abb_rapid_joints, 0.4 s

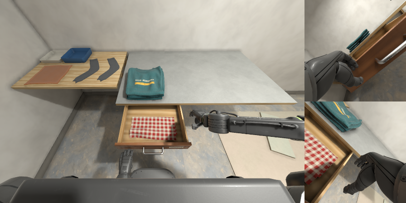R joints 87 71 -123 136 21 -59 89, 397 -238 871, 0 0 -100, 100 3 0, 68, tips 13 -1 104, 17 80 105, 3 80 106, -11 80 102, -23 80 90. L joints -51 16 -27 118 -105 -32 105, 240 118 758, 56 0 -83, -83 1 -56, 28, tips 13 -18 104, 18 -58 105, 4 -58 105, -11 -59 102, -23 -59 92. Torso joints 739. Base. Head 0 52. Camera 126 -1 1403, 62 0 -79, 0 -100 0
T_ROB_R: MoveAbsJ [86.8,70.9,-123.2,135.9,20.7,-59.1,88.8], vmax, fine, tool0;
T_ROB_R: g_MoveTo 68.2;
T_ROB_R: Set_thumb [12.6,-1.1,104.4];
T_ROB_R: Set_index [17.4,79.5,105.4];
T_ROB_R: Set_middle [3.2,79.9,105.6];
T_ROB_R: Set_ring [-10.7,79.8,102.0];
T_ROB_R: Set_little [-23.3,79.9,89.9];
T_ROB_L: MoveAbsJ [-51.3,15.5,-27.2,117.8,-105.3,-32.1,104.5], vmax, fine, tool0;
T_ROB_L: g_MoveTo 28.1;
T_ROB_L: Set_thumb [12.9,-17.6,104.3];
T_ROB_L: Set_index [17.5,-58.4,105.2];
T_ROB_L: Set_middle [3.6,-58.2,105.2];
T_ROB_L: Set_ring [-10.7,-59.4,102.1];
T_ROB_L: Set_little [-23.1,-58.9,91.5];
Set_torso [739.4];
Set_base [0.0,0.0,0.0];
Set_head [0.0,51.9];

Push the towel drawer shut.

T_ROB_R: g_MoveTo 68.3;
T_ROB_R: Set_thumb [12.6,-1.0,104.4];
T_ROB_R: Set_index [17.4,79.7,105.4];
T_ROB_R: Set_ring [-10.6,79.9,102.0];
T_ROB_R: Set_little [-23.4,81.2,89.7];
T_ROB_L: MoveAbsJ [-42.1,17.9,-32.8,105.3,-116.1,-41.5,119.4], vmax, fine, tool0;
T_ROB_L: g_MoveTo 14.6;
T_ROB_L: Set_thumb [13.0,-23.8,104.4];
T_ROB_L: Set_index [17.5,-50.3,105.3];
T_ROB_L: Set_middle [3.6,-50.1,105.2];
T_ROB_L: Set_ring [-10.7,-51.3,102.1];
T_ROB_L: Set_little [-23.2,-50.7,91.5];
Set_base [0.0,-0.1,0.0];
